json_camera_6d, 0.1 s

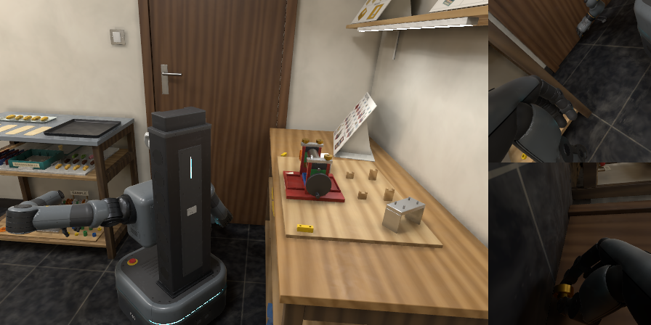R -311 412 2294, -4 33 94, -96 -26 5, 1, tips 17 34 123, 25 59 124, 6 44 67, -13 41 60. L -854 343 1584, -4 93 37, -45 31 -83, 35, tips 17 -21 123, 26 -72 124, 6 -72 124, -13 -40 67. Base. Camera 1283, 4 -93 -37
{"right": {"position": [-0.311, 0.412, 2.294], "rotation": [-0.262, 0.909, -0.325, -0.964, -0.260, 0.049], "gripper": 0.001, "thumb": [0.017, 0.034, 0.123], "index": [0.025, 0.059, 0.124], "middle": [0.006, 0.044, 0.067], "ring": [-0.013, 0.041, 0.060]}, "left": {"position": [-0.854, 0.343, 1.584], "rotation": [0.891, 0.201, -0.407, -0.452, 0.314, -0.835], "gripper": 0.035, "thumb": [0.017, -0.021, 0.123], "index": [0.026, -0.072, 0.124], "middle": [0.006, -0.072, 0.124], "ring": [-0.013, -0.040, 0.067]}, "base": [0.000, 0.000, 0.000]}

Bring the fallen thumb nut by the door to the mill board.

{"right": {"position": [-0.311, 0.406, 2.285], "rotation": [-0.262, 0.909, -0.325, -0.964, -0.261, 0.047], "gripper": 0.000, "thumb": [0.018, 0.038, 0.123], "index": [0.025, 0.054, 0.123], "middle": [0.006, 0.044, 0.067], "ring": [-0.013, 0.041, 0.060]}, "left": {"position": [-0.854, 0.343, 1.584], "rotation": [0.891, 0.201, -0.407, -0.453, 0.315, -0.834], "gripper": 0.035, "thumb": [0.017, -0.021, 0.123], "index": [0.025, -0.072, 0.124], "middle": [0.006, -0.072, 0.124], "ring": [-0.013, -0.040, 0.067]}, "base": [0.000, 0.000, 0.000]}
